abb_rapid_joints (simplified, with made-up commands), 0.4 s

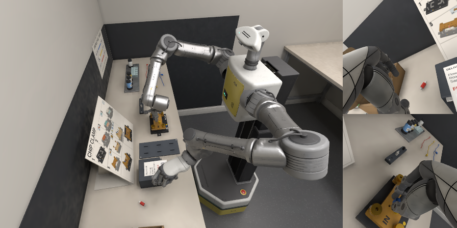R joints 110 24 -111 84 -79 91 -26, 564 -37 80, 0 0 -100, 17 -98 0, 3, tips 17 40 134, 25 60 136, 7 58 135, -11 47 60. L joints 113 95 -122 128 -144 58 -82, 565 419 143, 32 11 -94, -89 -32 -34, 34, tips 14 -16 125, 16 -86 127, 7 -47 80, -11 -43 71. Torso joints 727. Base. Camera 571 818 891, -9 -73 -67, -99 14 -2
T_ROB_R: MoveAbsJ [110.2,23.7,-111.0,84.4,-79.3,90.8,-26.3], v10, fine, tool0;
T_ROB_R: g_MoveTo 2.8;
T_ROB_R: Set_thumb [16.8,39.8,134.0];
T_ROB_R: Set_index [25.5,59.5,135.9];
T_ROB_R: Set_middle [7.0,58.2,135.3];
T_ROB_R: Set_ring [-11.0,47.1,60.3];
T_ROB_L: MoveAbsJ [113.1,95.1,-122.0,128.1,-144.1,57.8,-82.0], v10, fine, tool0;
T_ROB_L: g_MoveTo 34.0;
T_ROB_L: Set_thumb [13.7,-16.2,125.4];
T_ROB_L: Set_index [16.1,-85.6,126.5];
T_ROB_L: Set_middle [6.6,-47.2,80.0];
T_ROB_L: Set_ring [-10.6,-43.2,70.8];
Set_torso [727.2];
Set_base [0.0,0.0,0.0];

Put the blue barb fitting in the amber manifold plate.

T_ROB_R: MoveAbsJ [109.2,22.4,-111.7,84.3,-80.6,90.0,-24.6], v40, fine, tool0;
T_ROB_R: g_MoveTo 0.0;
T_ROB_R: Set_thumb [16.8,45.9,132.0];
T_ROB_R: Set_index [25.4,55.6,133.9];
T_ROB_R: Set_middle [6.5,54.9,133.4];
T_ROB_R: Set_ring [-11.0,47.2,60.3];
T_ROB_L: g_MoveTo 34.1;
T_ROB_L: Set_thumb [13.4,-15.5,125.5];
T_ROB_L: Set_index [16.3,-85.3,126.0];
T_ROB_L: Set_middle [6.6,-47.2,80.1];
T_ROB_L: Set_ring [-10.6,-43.2,70.4];
